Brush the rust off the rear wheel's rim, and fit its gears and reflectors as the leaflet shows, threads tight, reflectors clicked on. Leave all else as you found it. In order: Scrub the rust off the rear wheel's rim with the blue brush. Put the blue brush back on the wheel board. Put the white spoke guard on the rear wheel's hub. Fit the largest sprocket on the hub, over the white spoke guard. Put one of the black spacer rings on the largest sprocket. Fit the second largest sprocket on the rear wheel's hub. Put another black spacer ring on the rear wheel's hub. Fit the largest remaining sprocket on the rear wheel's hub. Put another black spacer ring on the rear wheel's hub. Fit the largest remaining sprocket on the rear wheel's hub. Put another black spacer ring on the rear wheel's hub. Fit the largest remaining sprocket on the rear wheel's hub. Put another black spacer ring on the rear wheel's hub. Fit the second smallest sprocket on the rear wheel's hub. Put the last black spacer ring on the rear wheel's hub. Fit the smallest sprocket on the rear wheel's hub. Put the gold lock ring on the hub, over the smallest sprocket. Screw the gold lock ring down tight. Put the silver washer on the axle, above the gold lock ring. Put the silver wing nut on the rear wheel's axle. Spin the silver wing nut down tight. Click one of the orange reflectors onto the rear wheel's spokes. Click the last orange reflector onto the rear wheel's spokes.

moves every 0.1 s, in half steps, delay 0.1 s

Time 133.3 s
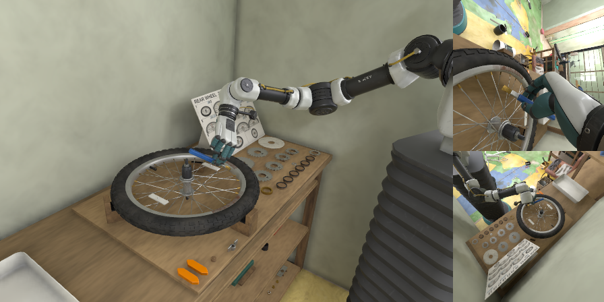C527 R499624481454587485540505409008t516535624i523558625m506558625r490543556l478542551e586582520

R523498481498464502500
R527500483496464502500
R529504483496462500500
R529508483496462500500
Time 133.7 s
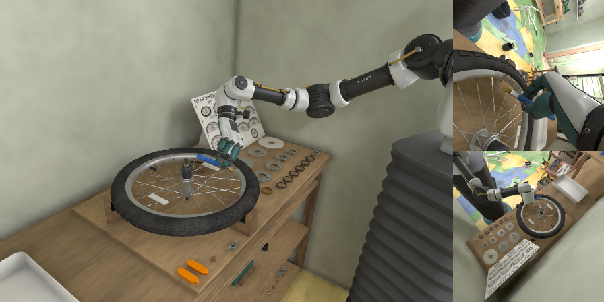C527 R504624477459586470563503423008t516535624i523558625m506558625r490543556l478542551e584583516

R531512484496464500500
R533516486496464500500
R535518486496462500500
R539522484496462500500
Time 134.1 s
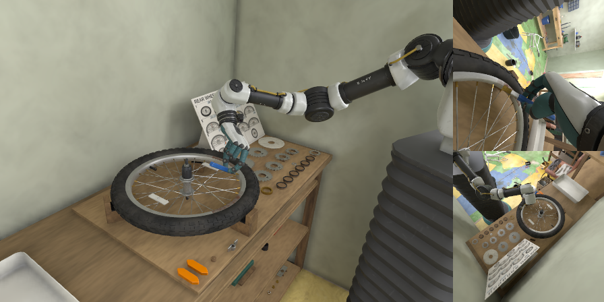C527 R510627473469585457582501443008t516535624i523558625m506558625r490543556l478542551e582584510

R539526484496466500500t502526489m499490495
R529528489498474500500
R516528493498484500500
R508516496
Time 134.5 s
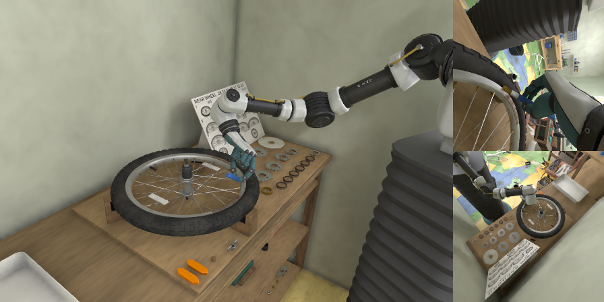C527 R517634470479583449593500462008t515535624i523558625m506558625r490543556l478542551e581587505

hold
hold
hold
hold
hold
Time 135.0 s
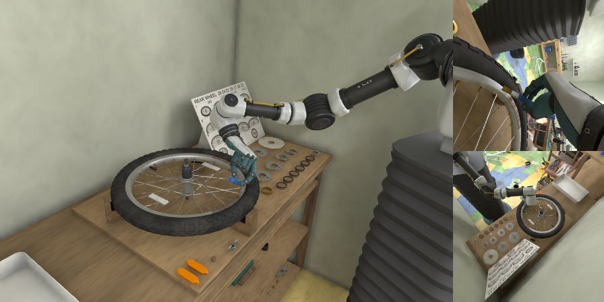C527 R517635470480583448593500464008t515535624i523558625m506558625r490543556l478542551e581587504

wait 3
R495516484500508500500
R486532463500520500500
R473524443500530500500
R463504434500536500500
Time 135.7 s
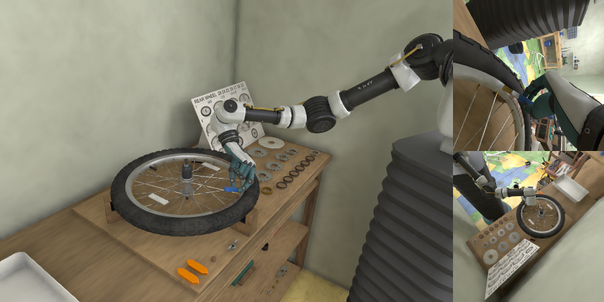C527 R514640464474584452588499452008t514535624i523558625m506559625r490543556l478542551e581590500

R454496431500538502500
R449496435500540502500
R443498441500540502500
R437496447500540502500
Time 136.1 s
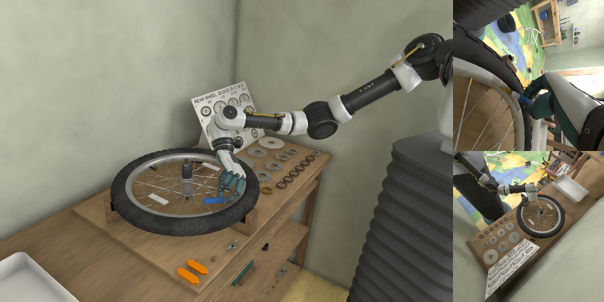C527 R502640451462584461571500429008t514535624i523557625m506559625r490543556l478542551e579591491

R432496452500540502500
R430496458500540502500
R426496466500540502500
R423494472500540502500
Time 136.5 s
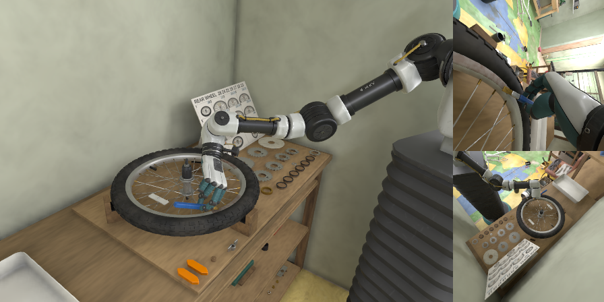C527 R486640442452584474548500412008t514535624i523557625m506559625r490543556l478542551e573585479

R435480483500534502500
R452468489500524502500
R474474497500514502500
hold
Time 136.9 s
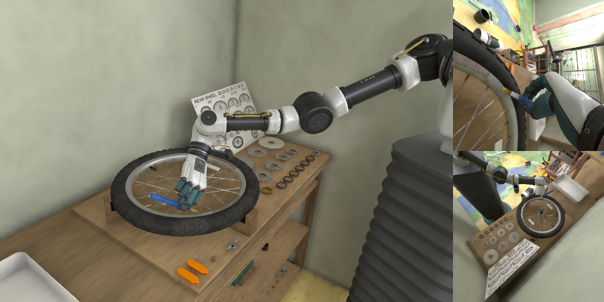C527 R474637440448584483531499405008t514535624i523558625m506559625r490543556l478542551e567576472

hold
hold
hold
hold
R506494500
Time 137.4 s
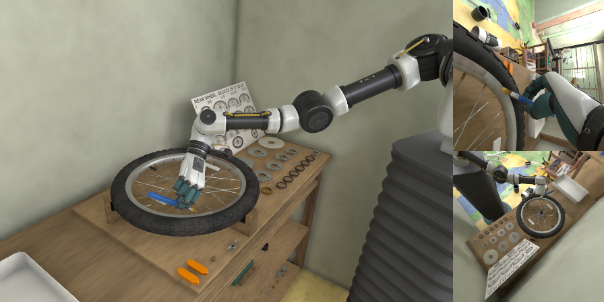C527 R474637440448584483530500405008t514535624i523558625m506559625r490543556l478542551e567576473

hold
R506494500
hold
hold
R536496500500486500500
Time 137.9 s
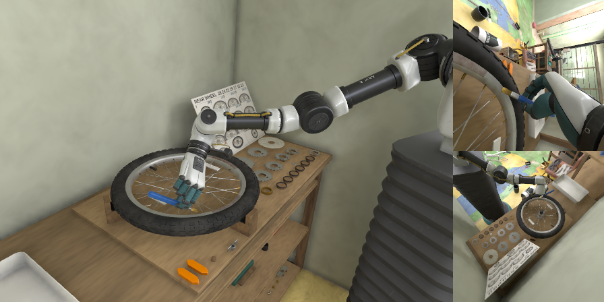C527 R475636440448584483530500405008t514535624i523558625m506559625r490543556l478542551e567577473

R568498502500472500500
R585498514500464502500
R585494526500462502500
R584496534500460500500
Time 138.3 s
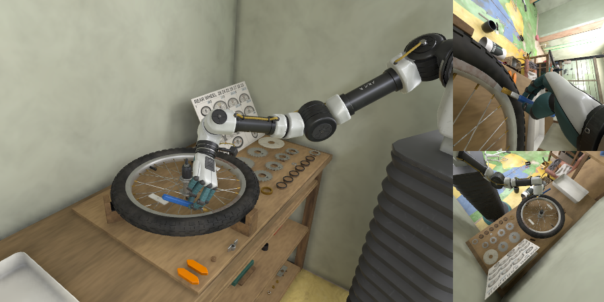C527 R488636442451583473548500412008t514535624i523558625m506559625r490543556l478542551e576589484

R582498542500458498500
R576498548500458498500t505526489i498485494
R569496556500458500500
R563496561498458500500
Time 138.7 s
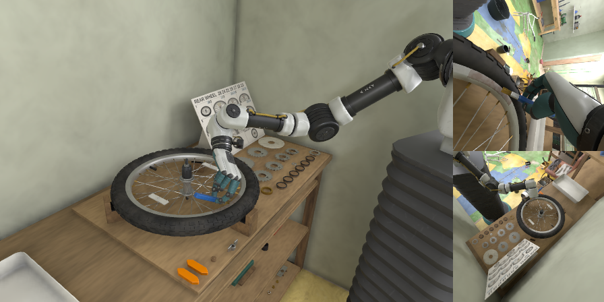C527 R504637450461584461572500430008t514535624i523558625m506559625r490543556l478542551e582592496

R559496567498458498500
R552498573500458498500
R544504572500460500500
R526512541
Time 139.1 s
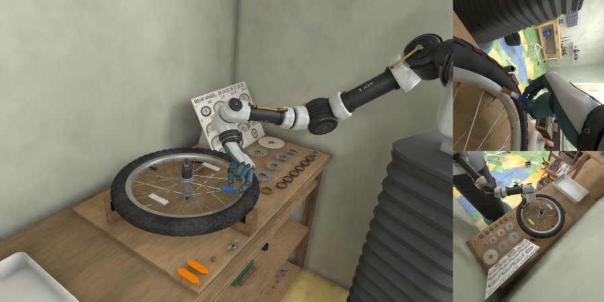C527 R516637465475583451589500454008t514535624i524558625m506559625r490543556l478542551e583589504

R502518494500502498500
R482514455500520498500
R469504440502530500500
R461498438502534502500
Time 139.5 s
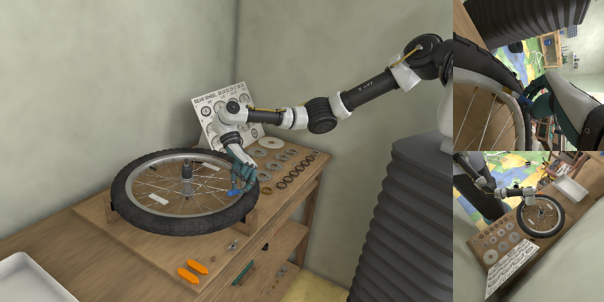C527 R515641463474584451588499452008t514535624i524557625m506559625r490543556l478542551e582591500

R457496440500534502500
R455496446498534500500
R451496449498534502500
R446498453500534502500
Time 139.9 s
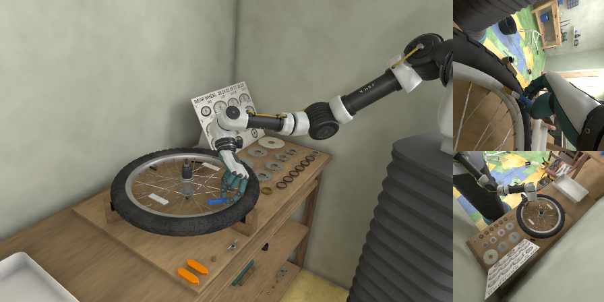C527 R505640451463584460573499431008t514535624i524557625m506559625r490543556l478542551e580592492

R442498457500534502500
R438496461500534502500
R436496467500534502500t506526489i496484494m500488494
R441484475500532502500
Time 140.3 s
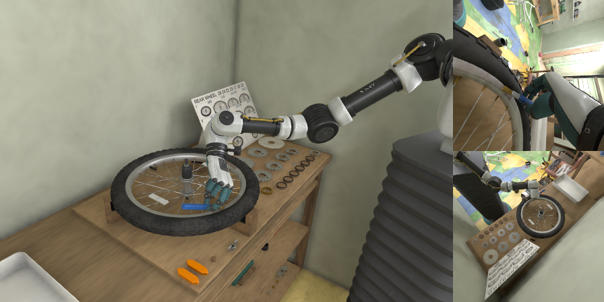C527 R491641443454584470554500416008t514535624i524557625m506559625r490543556l478542551e575588481

R449470481500528502500
R469472488500518502500
R490484495
hold
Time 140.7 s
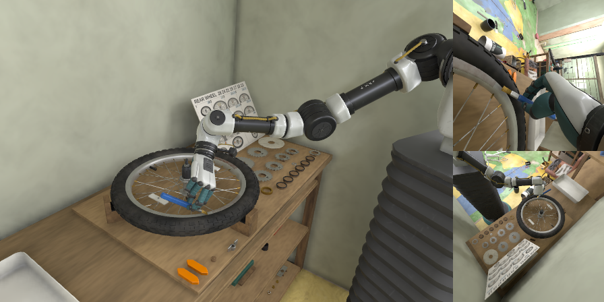C527 R482637440450584478539500408008t515535624i521558626m507558625r490543556l478542551e572584477

hold
R531496514500486502500
R557496525500472502500
R570498534500466500500t503526489i499484493m499490495
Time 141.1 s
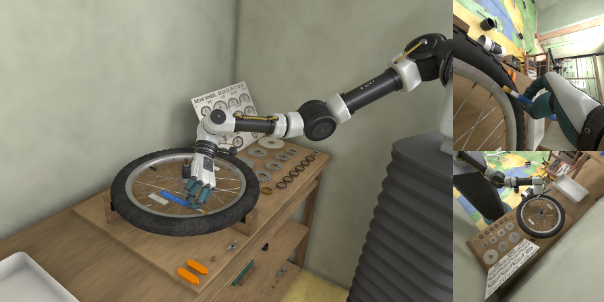C527 R485637441451583475545500411008t516535624i521558626m507558625r490543556l478542551e575588482

R572496534500464500500
R570496538500462500500
R566496542500462500500
R562496547500464498500
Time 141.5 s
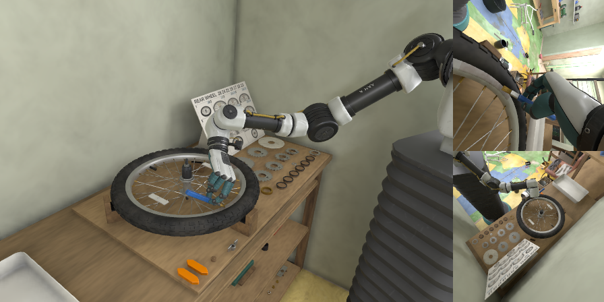C527 R499637449458583464566501425008t516535624i523558625m506558625r490543556l478542551e580591493

R559496551500464498500
R555496557498462498500
R549496561498462500500
R543502566500462500500
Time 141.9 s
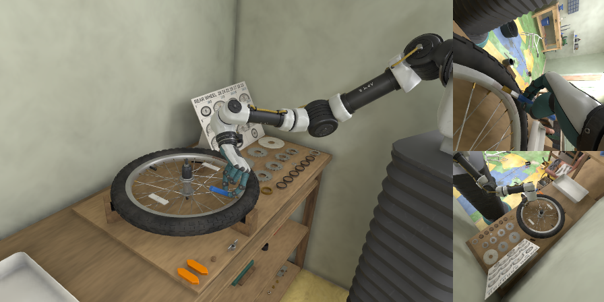C527 R511637459469583454583500445008t516535624i523558625m506558625r490543556l478542551e582590502

R535506560500468500500
R515512521500488498500
R495518478500510498500
R479512449502524500500
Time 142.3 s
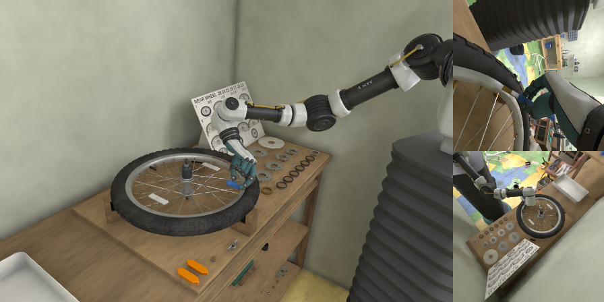C527 R516639468477583450591500458008t515535624i523558625m506558625r490543556l478542551e582589502

R467502440502532500500
R461498438500534500500
R457498442498534500500
R453496447498534502500
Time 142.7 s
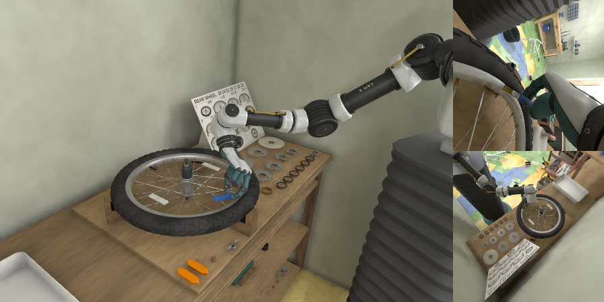C527 R508641456467584457579499439008t515535624i523557625m506559625r490543556l478542551e581591495

R448496451500534502500
R444496455500534502500
R442496459500534502500
R438498465500534502500
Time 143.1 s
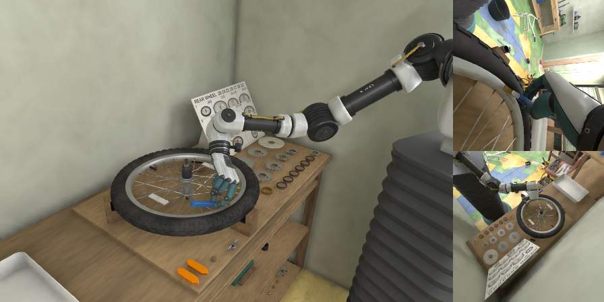C527 R496641446457584466562499421008t515535624i523557625m506559625r490543556l478542551e577589485

R439494471500534502500
R443480477500530502500
R455470484500524502500
R474474491500514502500
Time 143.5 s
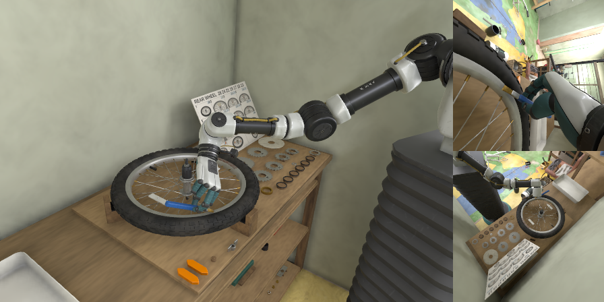C527 R483639441451584476542499409008t515535624i523558625m506559625r490543556l478542551e571583477

hold
hold
R504494502500500502500
R504494500
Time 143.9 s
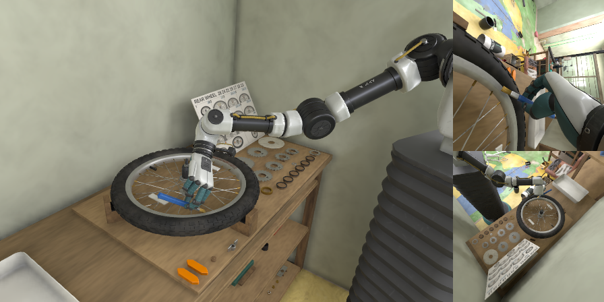C527 R481637440450584479539500408008t515535624i523558625m506559625r490543556l478542551e571583477

hold
hold
R510484503500504500500
R518472509500510500500
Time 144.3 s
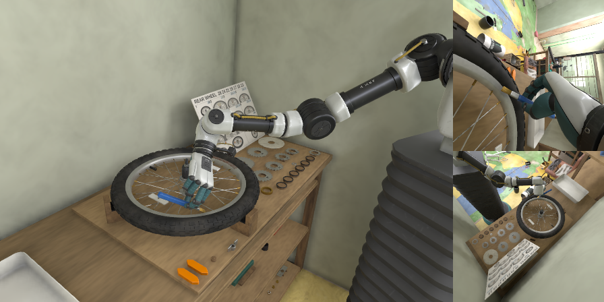C527 R481636440449583479538500408008t515535624i523558625m506559625r490543556l478542551e572585478

R533476520500518500500
R545488524500526502500
R553496529500532502500
R556496531500536502500
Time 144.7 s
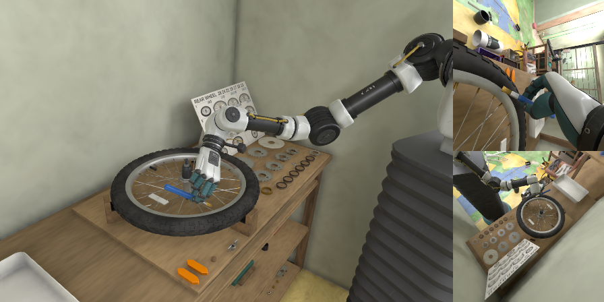C527 R487633445446583487524500403008t515535624i523558625m506559625r490543556l478542551e585597490

R558496533500538500500
R560498533500538500500
R558498533500536502500
R556498533500536502500
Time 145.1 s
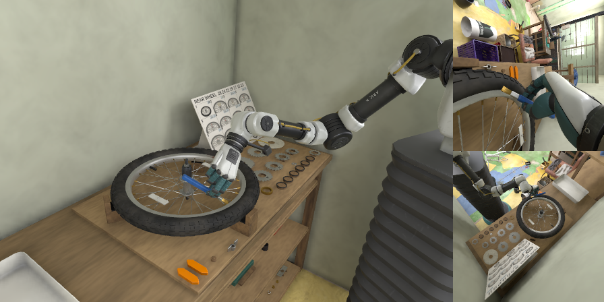C527 R499633453444583502496500400008t515535624i523558625m506559625r490543556l478542551e600604503

R556496533500538500500
R556496533500538500500
R556496533500538502500
R556498533502538502500
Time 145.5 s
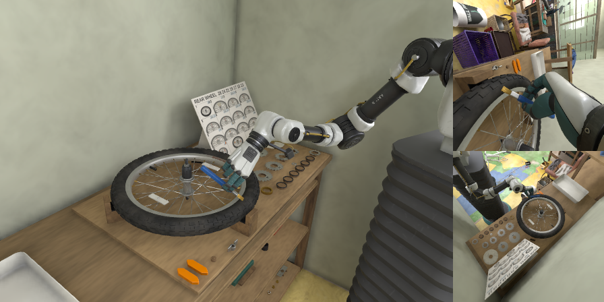C527 R511633461446583517470500405008t515535624i523558625m506559625r490543556l478542551e614607511

R554498533502538500500
R554498533502538500500
R554498533500538500500
R554498533500538500500
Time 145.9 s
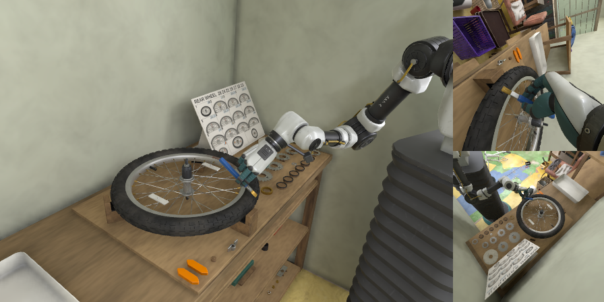C527 R523632469452582531445500417008t515535624i523558625m506559625r490543556l478542551e626609513

R550498531502536500500
R541498524502528500500
R525498515502518500500
R510498505
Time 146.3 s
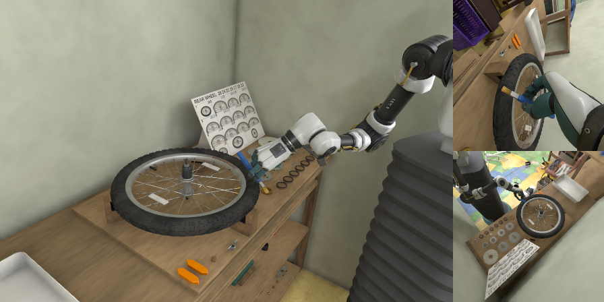C527 R533632476461582541427499431008t515535624i523558625m506559625r490543556l478542551e634610513

R502500498
hold
hold
R500496498500502500500
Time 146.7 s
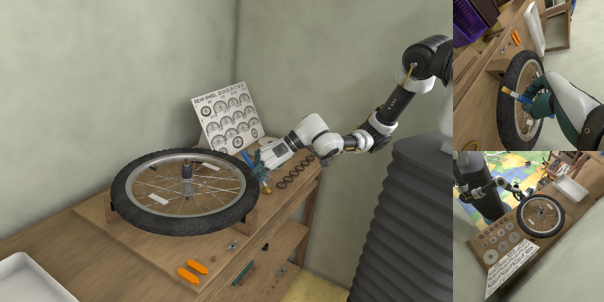C527 R533633476461582542426500433008t515535624i523558625m506559625r490543556l478542551e635610512

B501500499
B506500492
B514500481
B524500468
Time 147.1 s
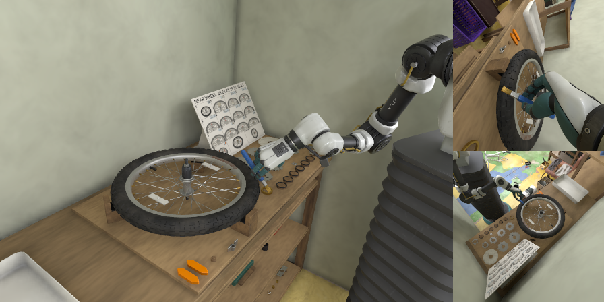C527 R533632478462582543424499435008t515535624i523558625m506559625r490543556l478542551e634611511

B532499457
B540499448
R496500496 B544498441
B547498437
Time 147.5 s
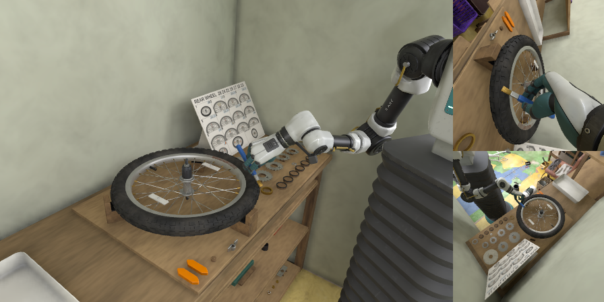C527 R526633489469582548416500445008t515535624i523558625m506559625r490543556l478542551e631611507

B549498435
B547498437
B544498442
B538498449
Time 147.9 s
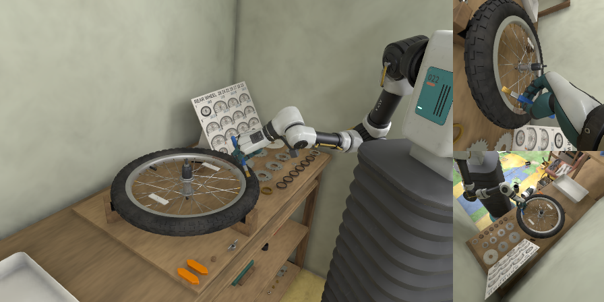C527 R519633505478582553407500462008t515535624i523558625m506559625r490543556l478542551e626610505

B531499458
B523500470
B513500482
hold
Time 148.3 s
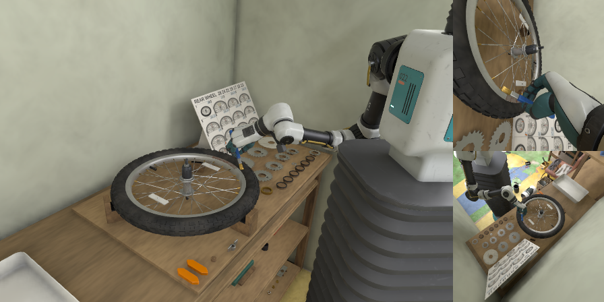C527 R517633516485582555404500473008t515535624i523558625m506559625r490543556l478542551e624610503

hold
hold
hold
hold
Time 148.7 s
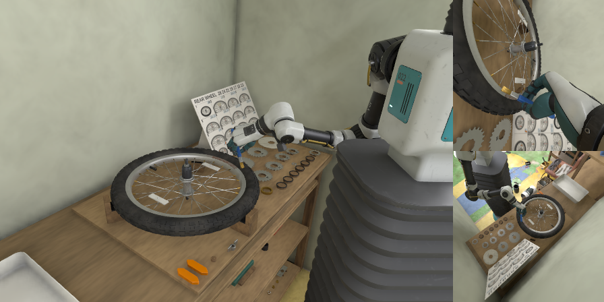C527 R518632517485582555404500474008t515535624i523558625m506559625r490543556l478542551e624611503

R491504495
R489510494502498499500
R492514497
R497514497
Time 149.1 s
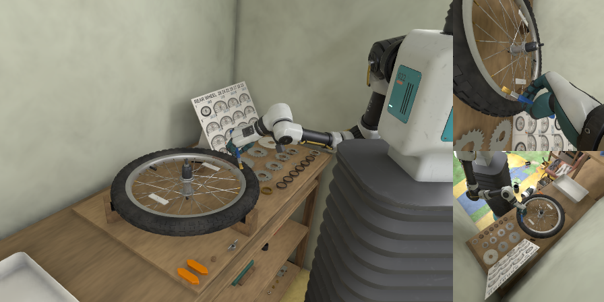C527 R516634516485582556404500473008t515535624i523558625m506559625r490543556l478542551e623612501

hold
hold
R499498498
hold
hold
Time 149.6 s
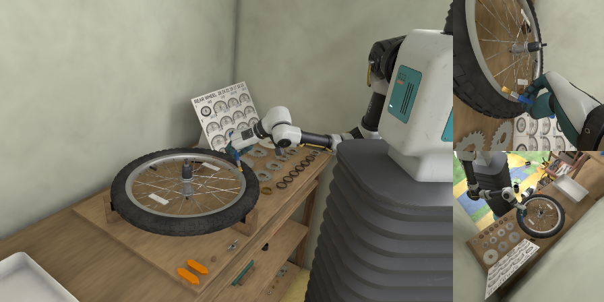C527 R516636516484582556404500473008t515535624i523558625m506559625r490543556l478542551e623612500

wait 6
R497498497
R495498498
hold
hold
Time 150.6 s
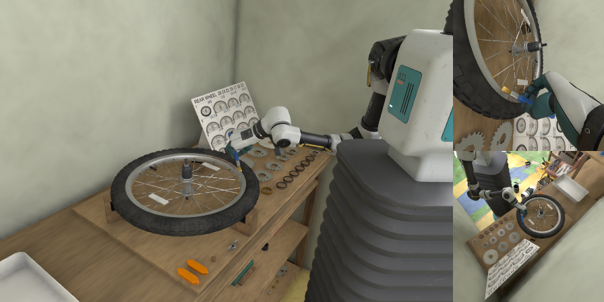C527 R516636516484582556404500473008t515535624i523558625m506559625r490543556l478542551e623612500

R497488499
R497480497500498500500
R497492497
R499510498
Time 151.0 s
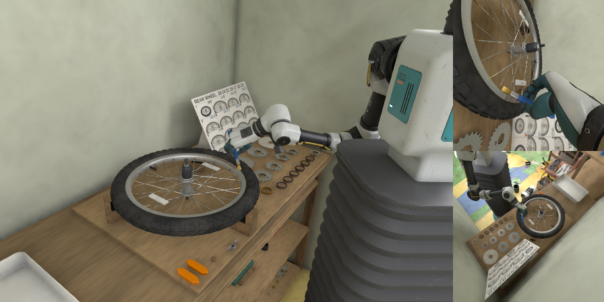C527 R515634516484582555404500472008t515535624i523558625m506559625r490543556l478542551e622612501

R499512498
hold
hold
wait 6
R494514516500488500500
